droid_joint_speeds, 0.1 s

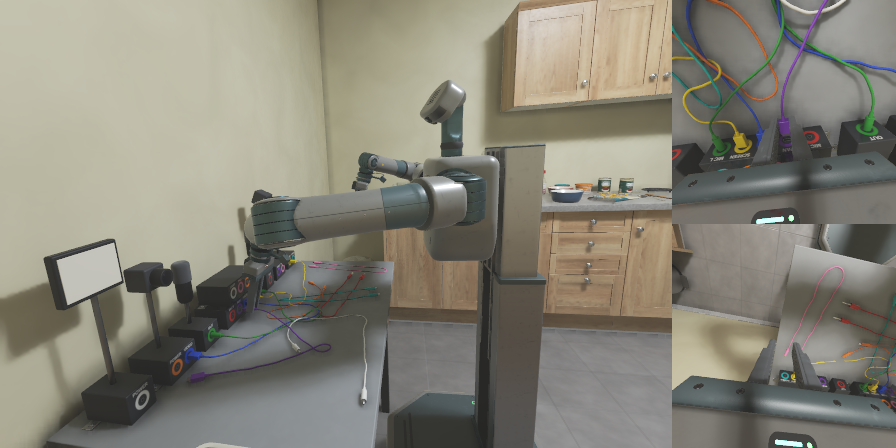R joints 111 91 -92 139 -88 92 -131, 404 -439 1022, 28 0 -96, 0 100 0, 31. L joints 90 29 -104 97 -107 70 -110, 687 126 843, 27 -1 -96, 5 100 0, 19. Torso joints 669. Base. Camera 236 1039 1301, 17 -96 -20, -99 -16 -6

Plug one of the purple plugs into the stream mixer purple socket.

[0.00, 0.00, 0.00, 0.00, 0.00, 0.00, 0.00, 0.76, -0.01, -0.05, 0.02, -0.15, 0.04, -0.02, -0.11, 1.00, 0.000, 0.000, 0.000, 0.00]
